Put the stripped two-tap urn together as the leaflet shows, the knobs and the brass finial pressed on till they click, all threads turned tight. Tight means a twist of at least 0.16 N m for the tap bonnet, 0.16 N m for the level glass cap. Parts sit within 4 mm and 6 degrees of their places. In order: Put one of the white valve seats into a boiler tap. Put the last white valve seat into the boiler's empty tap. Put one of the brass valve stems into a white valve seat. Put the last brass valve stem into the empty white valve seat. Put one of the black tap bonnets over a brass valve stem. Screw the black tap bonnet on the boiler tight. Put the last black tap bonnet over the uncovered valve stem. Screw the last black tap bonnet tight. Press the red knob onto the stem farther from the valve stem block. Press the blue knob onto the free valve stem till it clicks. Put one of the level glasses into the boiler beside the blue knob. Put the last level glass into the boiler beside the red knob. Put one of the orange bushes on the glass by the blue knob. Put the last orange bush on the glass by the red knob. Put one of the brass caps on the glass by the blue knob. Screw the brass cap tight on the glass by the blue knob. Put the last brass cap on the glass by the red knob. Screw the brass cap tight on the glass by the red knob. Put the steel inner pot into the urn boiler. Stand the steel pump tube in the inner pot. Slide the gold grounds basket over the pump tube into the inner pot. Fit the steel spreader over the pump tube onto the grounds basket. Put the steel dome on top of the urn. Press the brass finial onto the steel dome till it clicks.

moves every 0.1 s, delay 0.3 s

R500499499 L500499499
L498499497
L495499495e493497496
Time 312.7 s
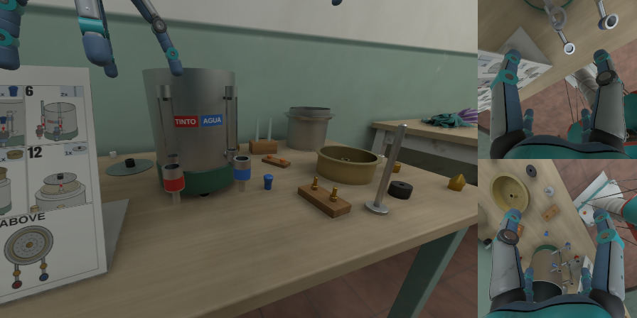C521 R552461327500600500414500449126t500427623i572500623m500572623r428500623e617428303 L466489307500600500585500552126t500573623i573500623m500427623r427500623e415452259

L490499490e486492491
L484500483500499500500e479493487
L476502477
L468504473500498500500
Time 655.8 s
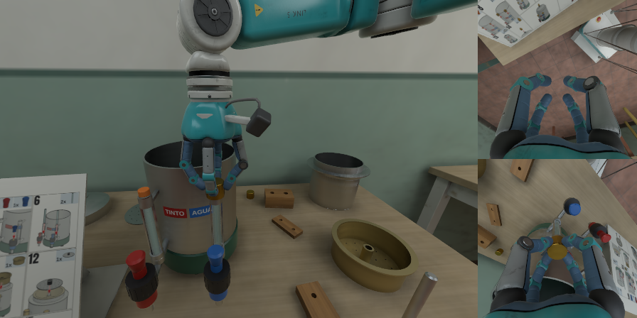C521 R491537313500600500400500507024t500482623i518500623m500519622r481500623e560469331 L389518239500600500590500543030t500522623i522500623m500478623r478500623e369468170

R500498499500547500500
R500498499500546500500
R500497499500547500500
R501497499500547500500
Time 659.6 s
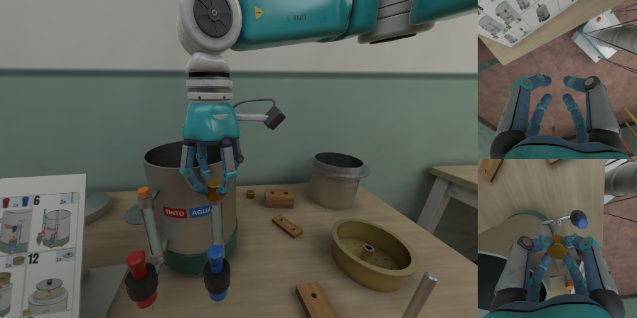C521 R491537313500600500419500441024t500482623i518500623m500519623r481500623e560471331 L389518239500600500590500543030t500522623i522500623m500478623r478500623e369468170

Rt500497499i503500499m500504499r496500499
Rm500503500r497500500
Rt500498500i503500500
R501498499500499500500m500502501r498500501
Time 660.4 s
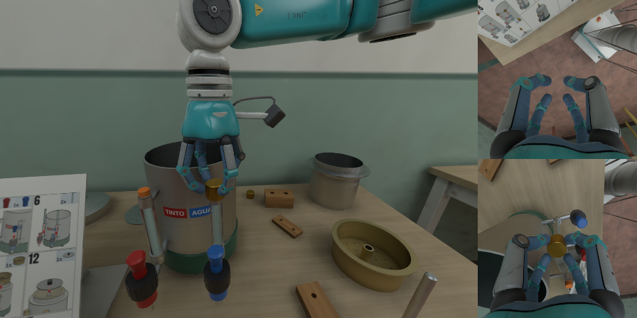C521 R491536313500600500419500441035t500476623i524500623m500524623r476500623e560470331 L389518239500600500590500543030t500522623i522500623m500478623r478500623e369468170

R501499499500452500500
R501499500500445501500
R500499500500443501500
R500499499501443500500e499499500
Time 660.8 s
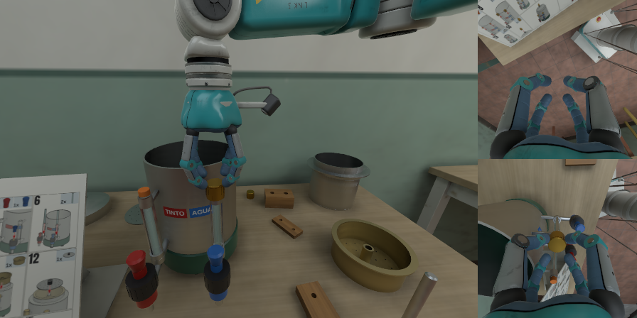C521 R491533313500600500457500410037t500475623i525500623m500525623r475500623e560470331 L389518239500600500590500543030t500522623i522500623m500478623r478500623e369468170

R500499499501442500500
R500498499500442500500
R501498499500443501500
R501499499500442501500
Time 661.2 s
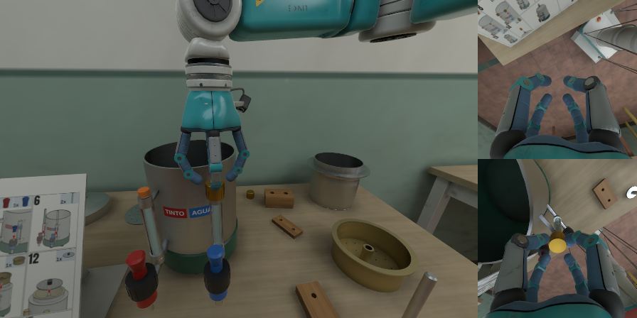C521 R491533313500600500531500405037t500475623i525500623m500525623r475500623e560470331 L389518239500600500590500543030t500522623i522500623m500478623r478500623e369468170

R501499499500442500500
R500499499500442500500e500498500
R500499500500443501500
R501498500501443501500
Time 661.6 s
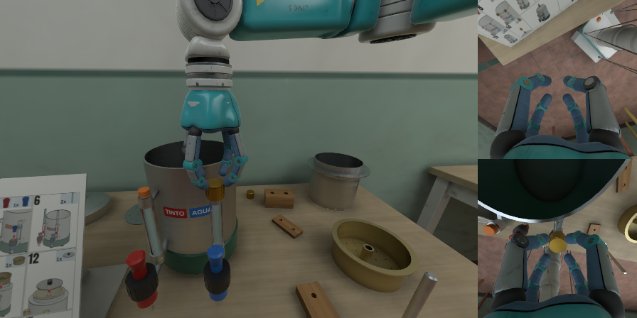C521 R491533313499600500593500463037t500475623i525500623m500525623r475500623e561471331 L389518239500600500590500543030t500522623i522500623m500478623r478500623e369468170

R501498499501442501500
R501499499500441500500
R500499499500442500500
R500499500500442500500
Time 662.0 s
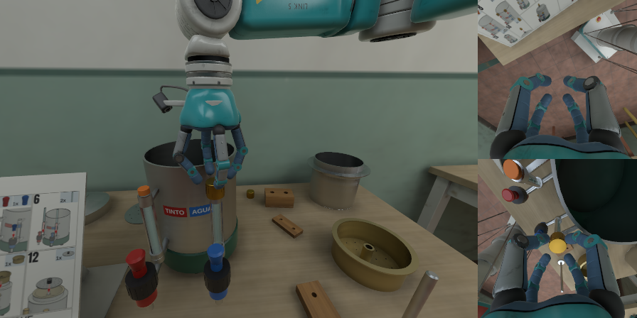C521 R492531315499600500588501548037t500475623i525500623m500525623r475500623e561469334 L390516241500600500590500544030t500522623i522500623m500478623r478500623e370466171

R500499500500443501500e501497500
R500498499500443501500
R501498499501442500500
R501499499501442500500
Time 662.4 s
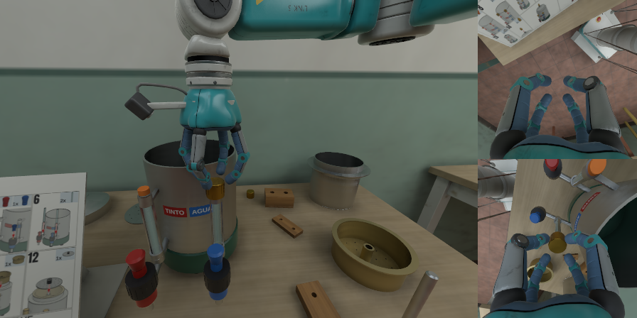C521 R492532315500600500518500598037t500475623i525500623m500525623r475500623e561470334 L390516241500600500590500544030t500522623i522500623m500478623r478500623e370466171

R500499499500442501500
R500499499500444500500
R500498500500449500500
R500499499500456500500
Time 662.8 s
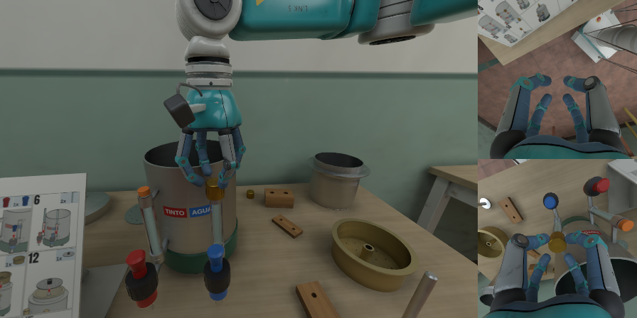C521 R491533313500600500436500577037t500475623i525500623m500525623r475500623e561471331 L389517239500600500590500543030t500522623i522500623m500478623r478500623e369468170

R501503499500469500500
R501506499500480500500
R501505500500490500500
R500503500501496501500
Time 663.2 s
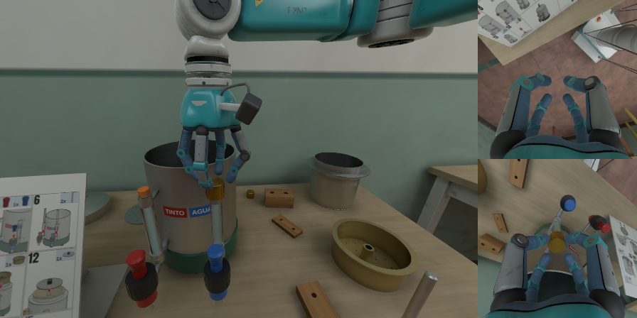C521 R491533313500600500401500510037t500475623i525500623m500525623r475500623e561472331 L389517239500600500590500543030t500522623i522500623m500478623r478500623e369468170

hold
R501499499500499500500
hold
hold
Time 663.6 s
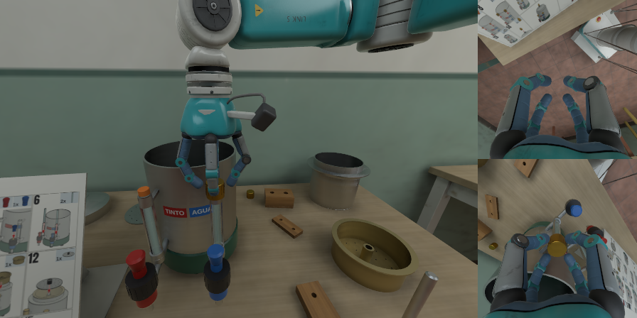C521 R491536313500600500400500490037t500475623i525500623m500525623r475500623e561474331 L389517239500600500590500543030t500522623i522500623m500478623r478500623e369468170

Rt500504500i496500500m500495500r505500500
hold
Rt500504500i496500500m500495500
Rt500504500i496500500m500495500r505500500
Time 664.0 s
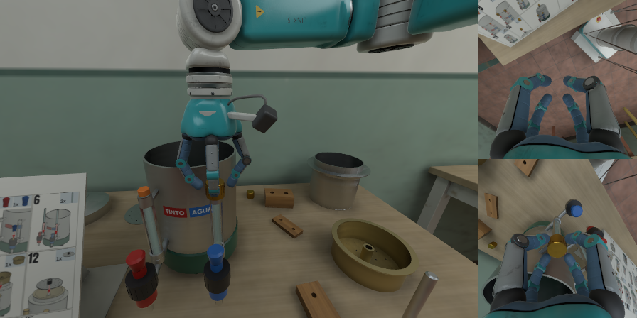C521 R491536313500600500401500490037t500475623i525500623m500525623r475500623e561474331 L389517239500600500590500543030t500522623i522500623m500478623r478500623e369468170

Rt500504500i496500500m500495500r501500500
Rt500499500i498500500m500500499
Rt500506497i490500496m500489495r511500495
Rt500513494i482500491m500480490r520500490
Rt500513494
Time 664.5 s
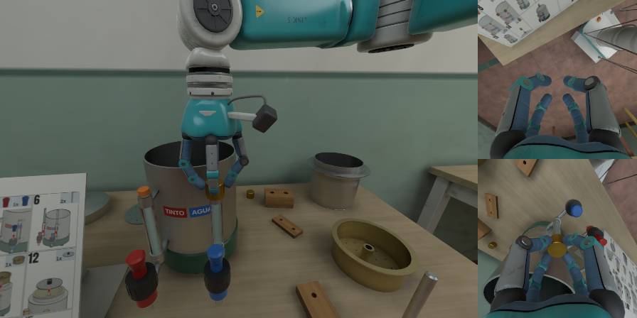C521 R491536313500600500401500490028t500479623i520500623m500520624r479500624e561474331 L389517239500600500590500543030t500522623i522500623m500478623r478500623e369468170

hold
R500498499500503500500
R500498499500513500500
R501497499500524500500
R501497499500535500500
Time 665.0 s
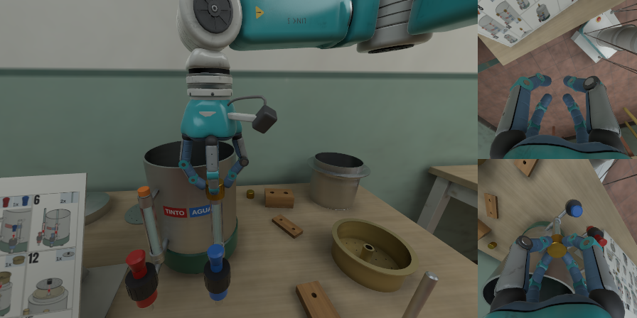C521 R491536313500600500400500490025t500481623i519500623m500518623r481500623e561474331 L389517239500600500590500543030t500522623i522500623m500478623r478500623e369468170

R501498499500542500500
R501498499500545500500
R501497499500546500500
R500497499500547499500
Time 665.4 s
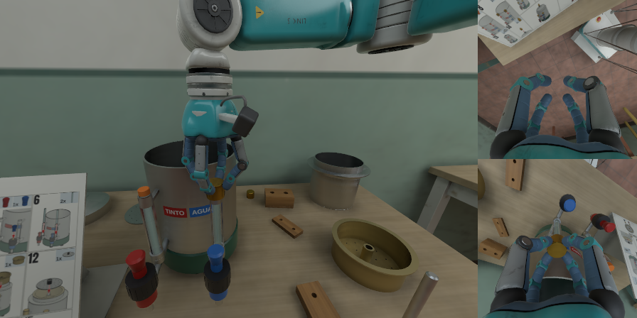C521 R491536313500600500405500532025t500481623i519500623m500518623r481500623e561474331 L389517239500600500590500543030t500522623i522500623m500478623r478500623e369468170

R500498499500547499500
R501497499500548500500
R501497499500546500500
R500497499500546500500
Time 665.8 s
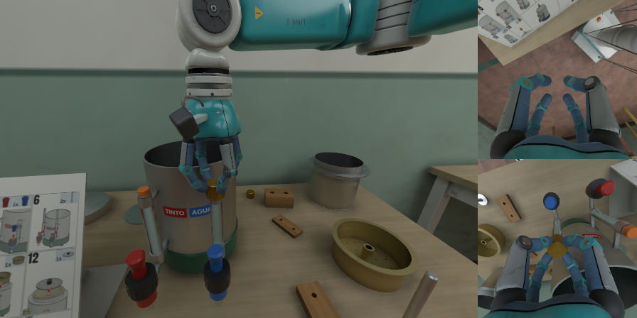C521 R491536313500600500448500586025t500481623i519500623m500518623r481500623e561475331 L389517239500600500590500543030t500522623i522500623m500478623r478500623e369468170

R500497499500547500500
R501497499500547500500
R500497499500547500500
R500497499500547500500
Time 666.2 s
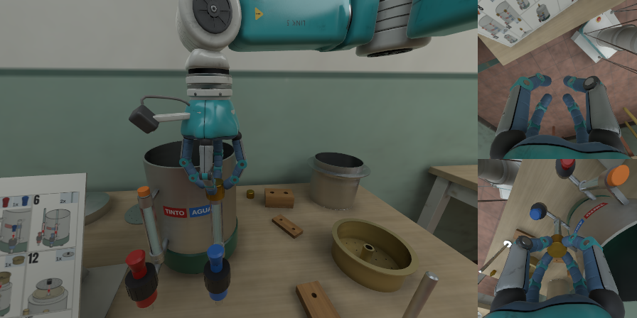C521 R491536313500600500517500599025t500481623i519500623m500519623r481500623e561475331 L389517239500600500590500543030t500522623i522500623m500478623r478500623e369468170

R500497499500547500500
R500497499500546500500t500512494i482500491m499481490r519500490
R500497499500546500500i484500491m499482490r518500491
R500497499500547500500m499482490
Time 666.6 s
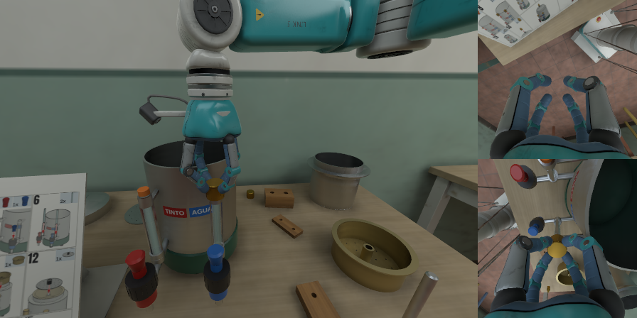C521 R491536313500600500583501556025t500481622i519500623m500519623r481500623e561476331 L389517239500600500590500543030t500522623i522500623m500478623r478500623e369468170

R500497499500547499500t500513494i481500490m499479489r520500490
R500497499500547499500t500511495i484500492m499481490r518500491
R500497499500547500500i483500492m499481490r519500491
R500497499500547500500t500513493i480500490m499478488r521500489
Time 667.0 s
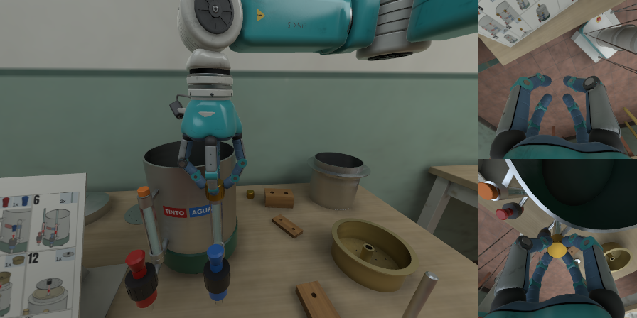C521 R491536313499600500600501497025t500481622i519500622m500519623r481500623e561477331 L389517239500600500590500543030t500522623i522500623m500478623r478500623e369468170

R500497499499546500500t500515492i478500487m499476486r523500487
R500497499500547500500i479500488m499477487r522500488
R500497499500547500500t500512494i482500490m499480489r519500490
R500497499500547500500t500511495i484500492m499481490r518500491
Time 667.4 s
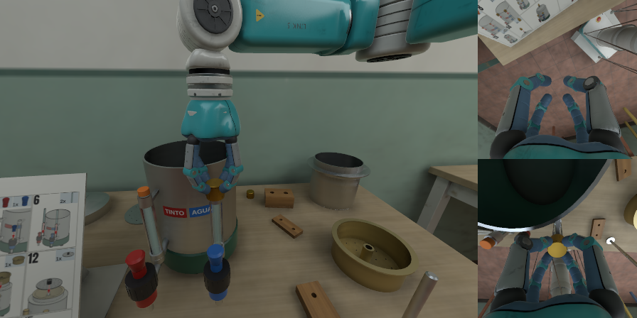C521 R491536313500600500574500432024t500481622i519500622m500519623r481500623e561478331 L389517239500600500590500543030t500522623i522500623m500478623r478500623e369468170

R500497499500546500500m499481490
R500497499499547499500m499481490
R500497499499547499500m499481490
R500497499500547500500m499481490
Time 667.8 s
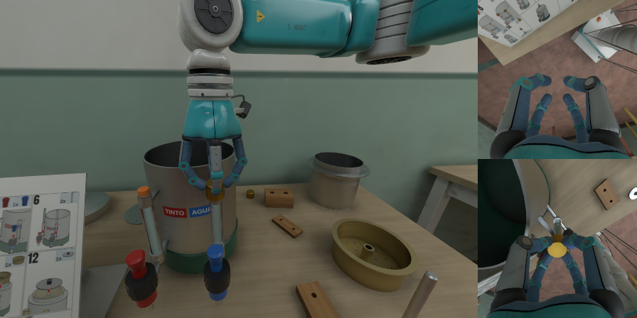C521 R491536313499600500512500401025t500481622i519500622m500519623r481500623e561478331 L389517239500600500590500543030t500522623i522500623m500478623r478500623e369468170

R500497499500541500500m499482490
R500497499500532500500t500512494i482500491m499480490
R500497499500524500500i483500491m499481490
R500497499500518500500m499482490
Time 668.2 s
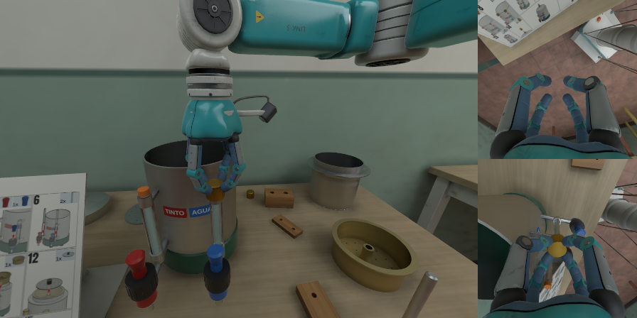C521 R491536313500600500445500416025t500481623i519500622m500519623r481500623e561479331 L389517239500600500590500543030t500522623i522500623m500478623r478500623e369468170

R500497499500512500500m499482490
R500497499500506500500
hold
hold
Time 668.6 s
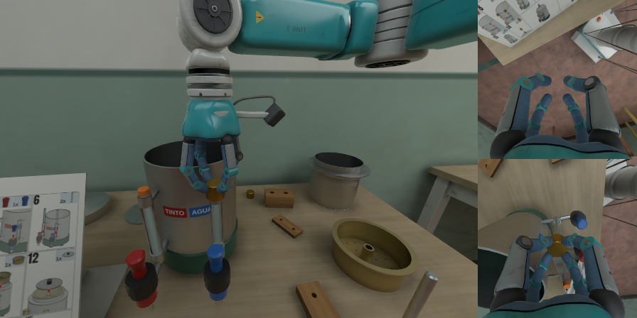C521 R491536313500600500419500441025t500481623i519500622m500519623r481500623e561480331 L389517239500600500590500543030t500522623i522500623m500478623r478500623e369468170

Rt500509496i487500494m499486493r513500494
Rt500503499i496500498m500495498r505500498
Rt500499500i501500500m500501500r499500500
Rt500498500i502500500m500502500r498500500
Rt500497500i503500500m500503500r497500500
Ri503500500m500503500r497500500
Rt500498500m500503500
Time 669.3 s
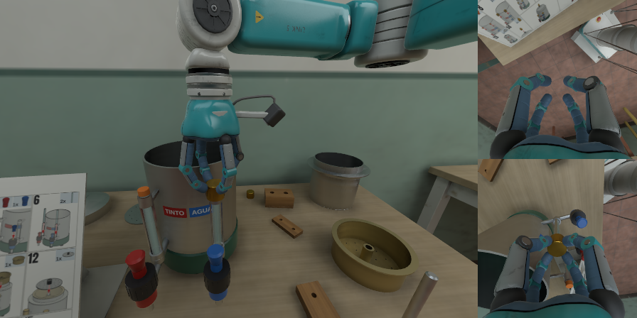C521 R491536313500600500419500442027t500479623i520500623m500520623r480500623e561480331 L389517239500600500590500543030t500522623i522500623m500478623r478500623e369468170

Rm500503500r498500500
Ri501500500r498500500
Rt500499500i501500500m500502500
R501499500500499500500i501500500
R501495500500493500500i501500500
R501492499500485500500
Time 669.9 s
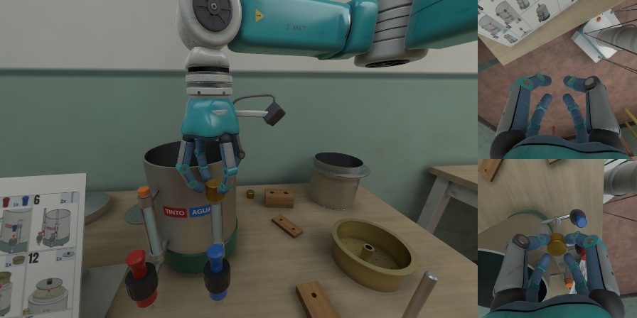C521 R491535313500600500419500442036t500476623i524500623m500525623r476500623e561480331 L389517239500600500590500543030t500522623i522500623m500478623r478500623e369468170

R500493499500474500500
R500497499500463500500
R500498499500452501500
R500499499501446501500
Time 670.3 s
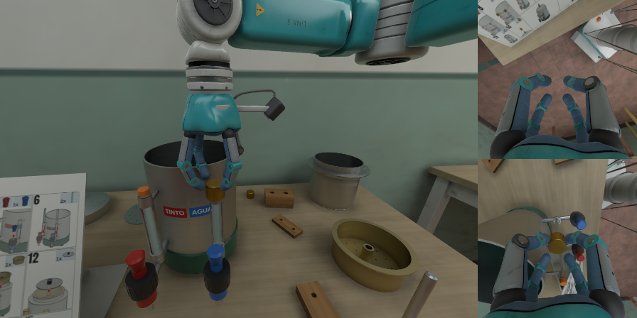C521 R491534313500600500434500425037t500475623i525500623m500525623r475500623e561478331 L389517239500600500590500543030t500522623i522500623m500478623r478500623e369468170

R501499499501443501500
R501499499500442500500
R500498500500442500500
R500498500501443501500
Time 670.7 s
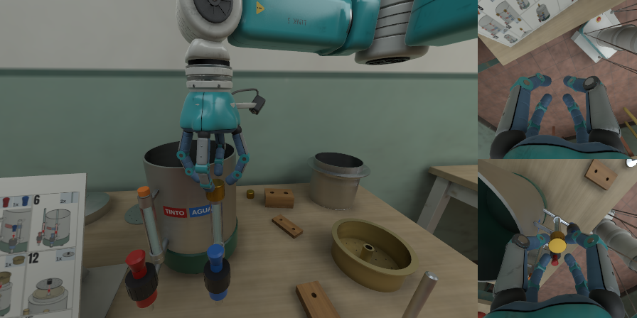C521 R491534313499600500496500400037t500475623i525500623m500525623r475500623e561478331 L389517239500600500590500543030t500522623i522500623m500478623r478500623e369468170

R500499499501443501500e500496500
R501499499500443500500
R501498499500442500500
R501499499500442501500
